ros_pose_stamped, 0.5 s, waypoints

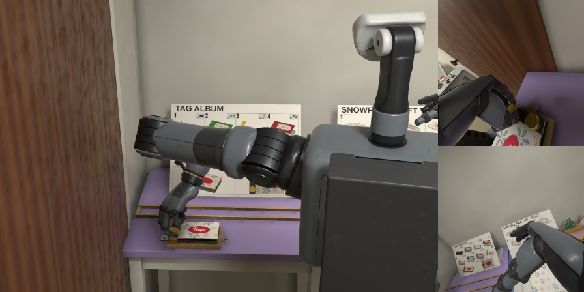R 490 -92 1212, 12 86 -50, 99 -15 -1, 96, tips 17 -13 122, 29 106 123, 6 107 125, -18 107 121. L 391 536 850, 0 1 -100, 90 -44 0, 16, tips 17 -31 123, 25 -63 124, 6 -64 124, -14 -43 56. Base. Camera -1015 39 1787, 88 23 -42, 25 -97 -1
right_pose: {position: {x: 0.4899, y: -0.0923, z: 1.2124}, orientation: {x: -0.658, y: -0.565, z: -0.375, w: 0.328}}
right_gripper: {position: 0.0960}
right_thumb: {thumb_x: 0.0168, thumb_y: -0.0127, thumb_z: 0.1219}
right_index: {index_x: 0.0291, index_y: 0.1060, index_z: 0.1235}
right_middle: {middle_x: 0.0056, middle_y: 0.1070, middle_z: 0.1246}
right_ring: {ring_x: -0.0180, ring_y: 0.1068, ring_z: 0.1211}
left_pose: {position: {x: 0.3908, y: 0.5363, z: 0.8497}, orientation: {x: -0.849, y: -0.529, z: -0.004, w: 0.005}}
left_gripper: {position: 0.0162}
left_thumb: {thumb_x: 0.0173, thumb_y: -0.0306, thumb_z: 0.1231}
left_index: {index_x: 0.0250, index_y: -0.0629, index_z: 0.1242}
left_middle: {middle_x: 0.0056, middle_y: -0.0638, middle_z: 0.1241}
left_ring: {ring_x: -0.0136, ring_y: -0.0432, ring_z: 0.0564}
base: {forward: 0.0000, left: 0.0000, turn_left: 0.000}

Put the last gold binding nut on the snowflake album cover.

right_pose: {position: {x: 0.4892, y: -0.0913, z: 1.2130}, orientation: {x: -0.658, y: -0.565, z: -0.375, w: 0.328}}
left_pose: {position: {x: 0.3894, y: 0.5338, z: 0.8497}, orientation: {x: -1.000, y: 0.000, z: 0.003, w: 0.004}}
left_gripper: {position: 0.0022}
left_thumb: {thumb_x: 0.0178, thumb_y: -0.0404, thumb_z: 0.1203}
left_index: {index_x: 0.0249, index_y: -0.0584, index_z: 0.1230}
left_middle: {middle_x: 0.0056, middle_y: -0.0572, middle_z: 0.1213}
left_ring: {ring_x: -0.0135, ring_y: -0.0433, ring_z: 0.0564}
